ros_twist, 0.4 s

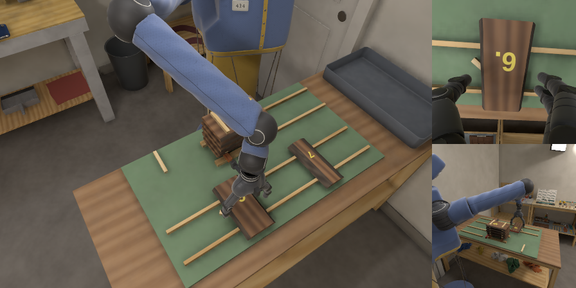R 873 -152 78, -1 1 -100, -42 91 1, 134, tips 0 -79 177, 15 78 178, -15 78 179. Base. Camera 1326 -326 1032, -59 9 -80, 14 99 1

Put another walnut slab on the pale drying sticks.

twist: {linear: {x: -0.002, y: -0.002, z: -0.011}, angular: {x: 0.00, y: 0.00, z: 0.00}}
gripper: {position: 0.134}
thumb: {thumb_x: 0.000, thumb_y: 0.000, thumb_z: 0.000}
index: {index_x: 0.000, index_y: 0.000, index_z: 0.000}
middle: {middle_x: 0.000, middle_y: 0.000, middle_z: 0.000}
cmd_vel: {linear: {x: 0.000, y: 0.000}, angular: {z: 0.000}}
